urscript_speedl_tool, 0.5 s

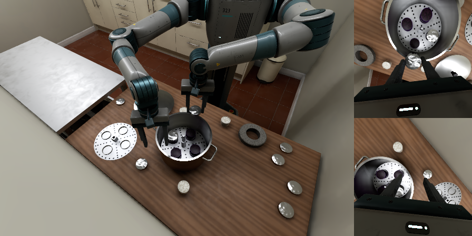R -107 590 319, 2 99 -17, -100 1 -6, 74. L 66 588 491, 0 100 1, -100 0 7, 57. Base. Camera 1586, -3 80 60, 100 4 0

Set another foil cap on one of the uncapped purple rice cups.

speedl(in_tool([-0.003, 0.139, 0.153, -0.09, -0.01, 0.47]), a=5) # right
rq_move(108) # right
speedl(in_tool([0.055, 0.020, 0.030, 0.01, 0.01, 0.00]), a=5) # left
rq_move(146) # left
set_base([0.000, 0.000, 0.000])
